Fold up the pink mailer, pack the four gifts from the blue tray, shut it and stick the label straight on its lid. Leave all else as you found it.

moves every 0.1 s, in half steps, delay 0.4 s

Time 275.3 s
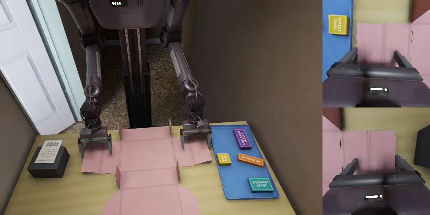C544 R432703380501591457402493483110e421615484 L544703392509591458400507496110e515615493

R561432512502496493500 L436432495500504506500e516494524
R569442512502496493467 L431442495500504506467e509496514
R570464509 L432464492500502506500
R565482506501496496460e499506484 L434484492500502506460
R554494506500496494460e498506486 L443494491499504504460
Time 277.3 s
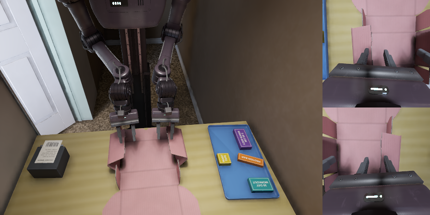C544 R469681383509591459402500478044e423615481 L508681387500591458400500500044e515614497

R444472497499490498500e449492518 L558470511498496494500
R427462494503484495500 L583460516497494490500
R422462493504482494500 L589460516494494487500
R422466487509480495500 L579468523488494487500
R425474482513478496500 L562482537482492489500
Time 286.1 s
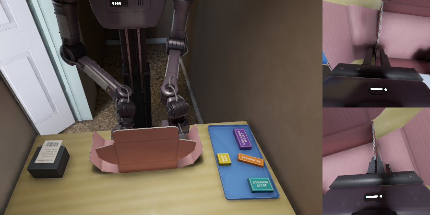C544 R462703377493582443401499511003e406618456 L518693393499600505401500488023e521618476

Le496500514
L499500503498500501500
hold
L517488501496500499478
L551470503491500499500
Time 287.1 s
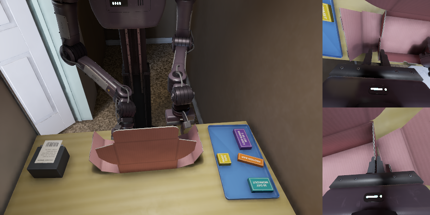C544 R462703377493582443401500511003e406618456 L524678393500600501401500488023e528618482

L544558499491500499500e480500490
L518570496e496502487
L505556496e503502489
L499532498499500498500e502500493
Le501500497
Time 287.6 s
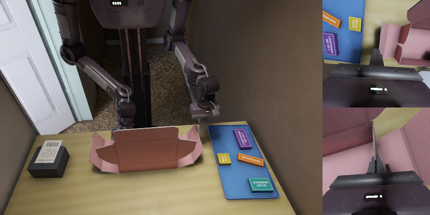C544 R462703377493582443401499511003e406618456 L549676393502599484401500488000e518617487

hold
hold
hold
L497522497500500500511
L493542492500502500533
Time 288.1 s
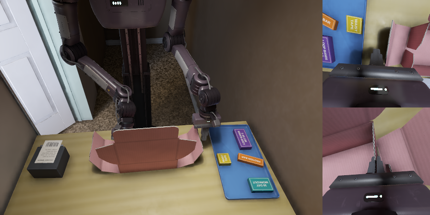C544 R462703377493582443401499511003e406618456 L551688392502598483401500488000e518617484

L480530492
L469510495
L477502499e518500511
L492500501e535502512
Le539502511
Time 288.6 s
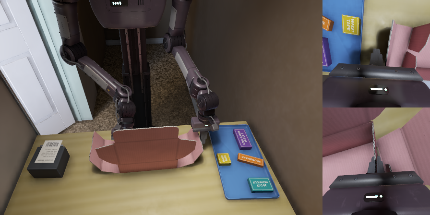C544 R462703377493582443401499511003e406618456 L550694391502599483401500489002e518618483

Le540500508
Le542498506
L498498501500500500522e540498502
L489492499499500503500e523498501
L479484498499500504500
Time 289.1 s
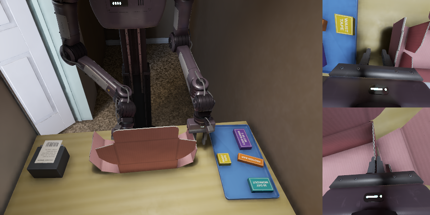C544 R462703377493582443401499511003e406618456 L546694390502598483401500489033e525618485

L463478497498502507500
L449474493497502511500
L439480492499504515500
L434486492498504520500
L432492492498504521500
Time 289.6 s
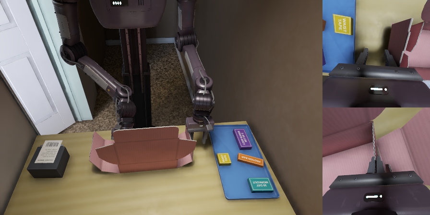C544 R463703377493582443401499511003e406618456 L544692390500598482401498489054e532617486

L434498492498504520500
L437500493495502512500e483498499
L439500492492500502495e510500518
L455510496489498493500e540500533
L474518498486496483489e571498538
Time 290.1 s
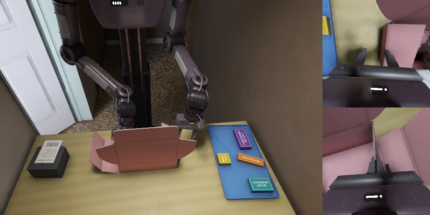C544 R463703377493582443401499511003e406618456 L528687388483597481402481493055e518617483

L489528497486494475500e588496526
L499534496485494473500
L506536492485492473500
L509538489484490476500
L510540486484490476500
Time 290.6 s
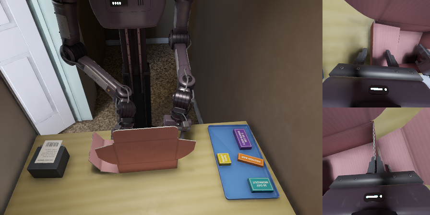C544 R462703377493582443401499511003e406618456 L516689386486595473402484493055e524617488

L510538484486490475460
L511524488490494482460
R501508502 L510510497496498493490
L507510502500498494491
L509510503501494491493
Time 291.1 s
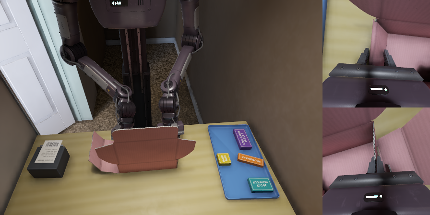C544 R462703377493582444401499511003e406618456 L517700383513590458401507485037e540617485

L513510500501492491494
L505502496501496497479
L504496501501500502500
L504500505501500502500
L504504501500500500500
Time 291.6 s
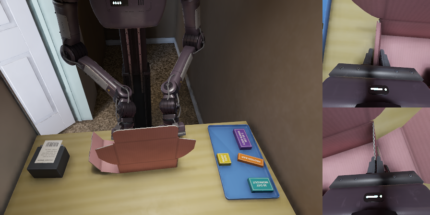C544 R462703377493582444401499511003e406618456 L519701383513588454401508486021e542616484

L504500501501504502500
L504496501501504502500
hold
hold
hold
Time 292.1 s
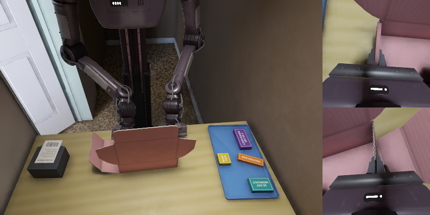C544 R463703377493582444401499511003e406618456 L519702383507588453401501487008e542616486

R500510500497500499512 L502496499501504502509
R506510500
hold
R503506501 L499498503
R498490501 L497504503
R498468501 L497510503
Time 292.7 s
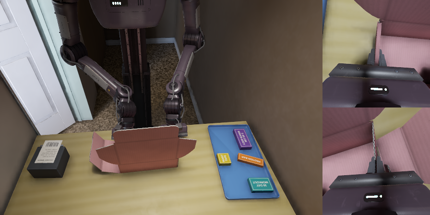C544 R463703377493582444401499511003e407618456 L520701383506588453401501488008e542616486

R497434499497500499500 L497514503500500500509
R497408499499500498497 L497522503
R489402499502500499496e459492490 L497526505
R477410499507496502500 L499528504
R446436501519492500500 L499530504
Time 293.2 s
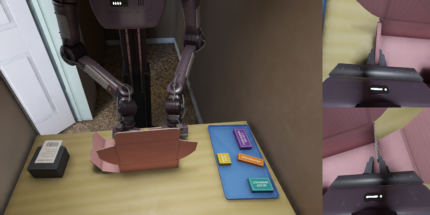C544 R464700377494582443401500511015e406618456 L520702382505588453401500489009e542616487

R418464501527488500500 L499534504
R406480501530484501497
R406486501530484503500
R404490501530486503497
R402496502532486502500
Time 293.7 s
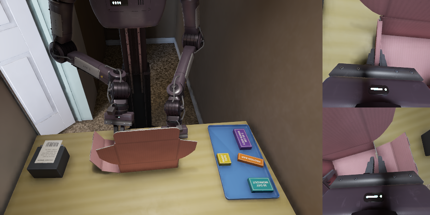C544 R458677378496586449400500508011e393615458 L520704382505588453401500489010e541616485

R423532502525488500500
R455570496515492501500
R478572490 L499530503
R493552492
R501528496 L499530503498502501500
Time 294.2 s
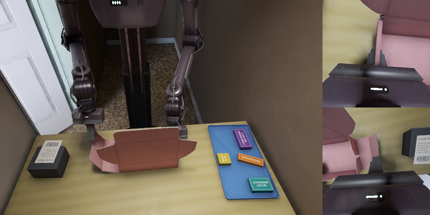C544 R434673379501596473400499494000e405615479 L520704382506588454401500489010e541616485

R501508496
hold
hold
hold
R501500497502500499500
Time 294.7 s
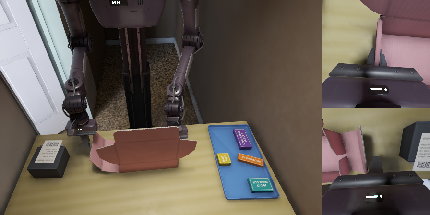C544 R425688379502598482401500489000e410617476 L520704383506589454401500489010e541616485

R503502495
R502502493
hold
hold
R503504497500500500511
R509524495
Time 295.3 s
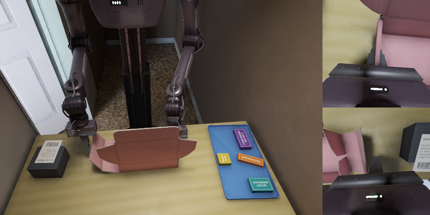C544 R425688379502598483401500489000e410617475 L520704383506589454401500489010e541616485

R517542493500500500533
R526530496
R534512500
R525504500
R510500499e486500494
R503498497500500500522e477500495
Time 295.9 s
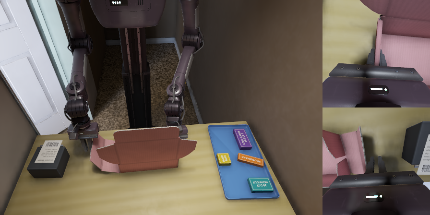C544 R426692378502598483401500489011e410617473 L520704383506589454401500489010e541616485

R510492499e489500497
R523486501501498496500e507500502
R540480502501498491500
R554476504503498489500
R563482505503496484500
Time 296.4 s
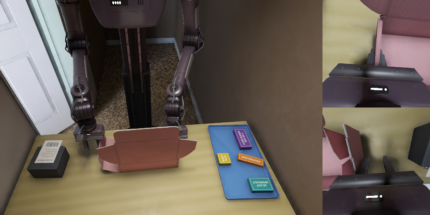C544 R431694378502598483401500489040e407617471 L520704383505589454401500489010e541616485

R564488505502496480500
R564494505502498480500
R564498505503498482500
R562500503498498488500
R560502504494498494495
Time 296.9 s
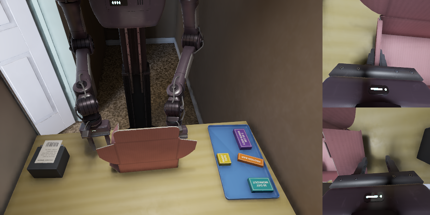C544 R442688379511598484401509487055e413617473 L520705383506589454401500489010e541616484

R541512504487502506500
R524524503482504516489
R508534498481506521500
R499538492480508521500
R493538485480510521500
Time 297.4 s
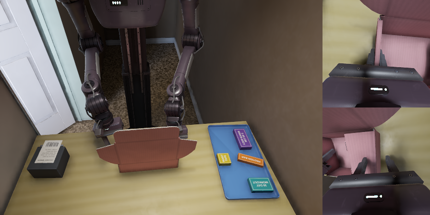C544 R459687380524595483404522485055e422617474 L520705383506589454401500489010e541616485

R494538481480510521500
R495540478479510519500
R495538478481508519460
R493524485487506512460
R496512493495502504490
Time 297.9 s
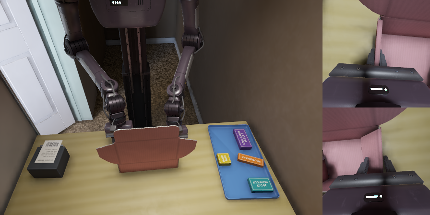C544 R462695380506593464401502489044e406618466 L520705383505589454401500489010e541616484

R500514500499500504491
R500514500502504506493
R498514501502506508494 L493528504
R501508496501504504482
R499498496501500497500
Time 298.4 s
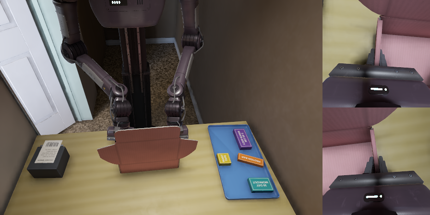C544 R459700376493587452401489495015e405618459 L520705382506589454401501489010e541616484

R502498499500498494500
R500504500501500497500
R501502496501498497500
R499498498
hold
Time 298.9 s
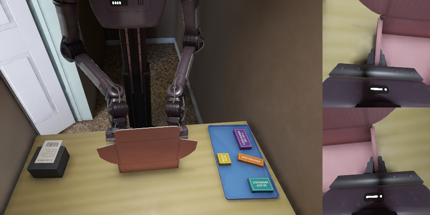C544 R459701376501588453401496490009e403618462 L520705382504589454401500489010e541616484

hold
hold
R500508500502498499509
R500514500
R500518500
